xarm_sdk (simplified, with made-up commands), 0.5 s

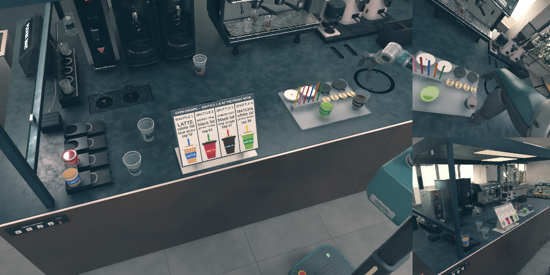R 601 -477 334, 1 1 -100, 86 -52 1, 96, tips 15 -13 123, 24 106 124, 6 106 125, -10 40 66, -21 39 60. Base. Camera -111 958 1438, 54 -35 -77, -54 -84 0
arm.set_servo_cartesian([601.1, -477.3, 333.6, 179.5, -0.7, 58.8])
arm.set_gripper_position(850)
arm.move_thumb(14.6, -12.5, 122.8)
arm.move_index(23.6, 106.2, 123.8)
arm.move_middle(6.4, 106.3, 125.2)
arm.move_ring(-9.8, 40.2, 65.9)
arm.move_little(-21.2, 39.5, 59.5)
base.move(0.0, 0.0, 0.0)

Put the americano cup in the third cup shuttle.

arm.set_servo_cartesian([605.1, -537.7, 259.8, 179.7, -0.7, 54.2])
arm.move_thumb(14.6, -10.5, 123.8)
arm.move_index(23.6, 104.2, 124.8)
arm.move_middle(6.4, 105.4, 125.2)
arm.move_ring(-9.9, 40.3, 65.8)
arm.move_little(-20.7, 39.6, 58.9)
